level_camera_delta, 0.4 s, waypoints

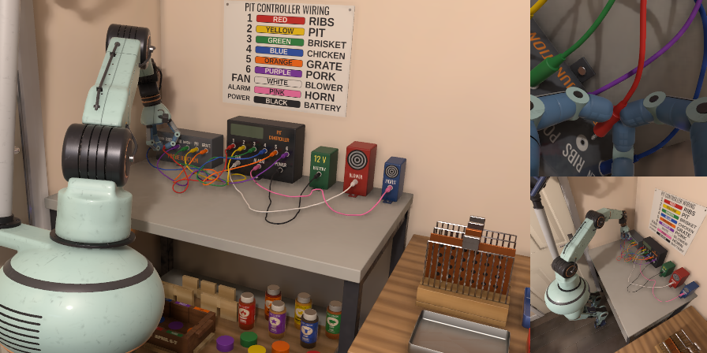R -307 472 1753, 21 98 4, -98 21 -1, 6, tips 0 -14 132, 7 6 131, -6 8 132. Base. Camera 529, 1 30 95, 100 -4 0

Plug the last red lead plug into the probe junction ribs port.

R503499504496498500494t500507496i493494494m506492494 B500500500
